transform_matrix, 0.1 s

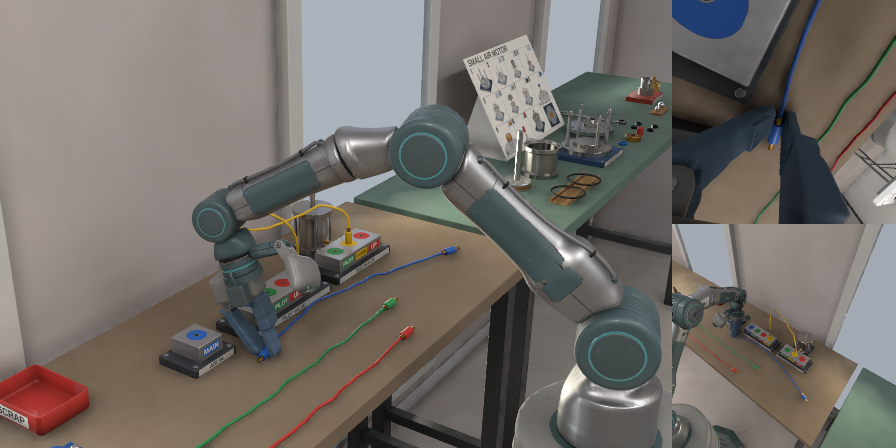R 592 -23 862, -34 6 -94, -93 10 35, 13. Camera 169 1268 1664, 21 -90 -39, -97 -23 0
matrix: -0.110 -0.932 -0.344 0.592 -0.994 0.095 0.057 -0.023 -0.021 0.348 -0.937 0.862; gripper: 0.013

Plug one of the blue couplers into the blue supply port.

matrix: -0.117 -0.931 -0.346 0.591 -0.993 0.101 0.062 -0.023 -0.022 0.351 -0.936 0.858; gripper: 0.010
